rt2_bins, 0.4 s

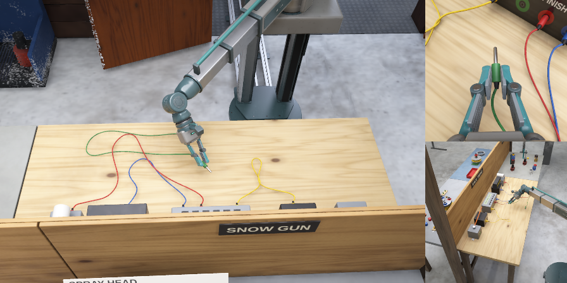R 765 -403 89, 61 40 -69, 60 -80 6, 13. Base. Camera 1583 -430 1328, -59 4 -81, 5 100 2

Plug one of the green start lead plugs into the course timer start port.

0 159 140 126 125 125 69 255 128 128 128
